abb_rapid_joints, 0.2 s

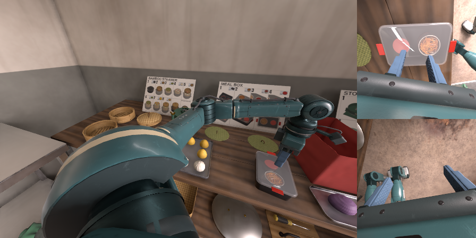R joints -7 112 14 116 112 -86 29, 356 -385 175, 0 0 -100, 0 -100 0, 110. L joints 86 36 -77 81 85 -100 -25, 537 202 111, 0 0 -100, -94 -35 0, 44. Torso joints 286. Base. Head 65 30. Camera 68 82 458, 36 79 -50, 91 -42 0
T_ROB_R: MoveAbsJ [-7.4,111.8,14.0,115.8,112.1,-85.9,29.1], vmax, fine, tool0;
T_ROB_R: g_MoveTo 110.0;
T_ROB_L: MoveAbsJ [86.0,35.9,-76.7,81.1,85.3,-100.3,-25.0], vmax, fine, tool0;
T_ROB_L: g_MoveTo 43.8;
Set_torso [285.5];
Set_base [0.0,0.0,0.0];
Set_head [65.1,30.0];

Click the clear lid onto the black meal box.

T_ROB_L: MoveAbsJ [85.9,36.0,-76.6,81.4,85.3,-100.2,-25.2], vmax, fine, tool0;
Set_base [-0.2,0.1,0.0];
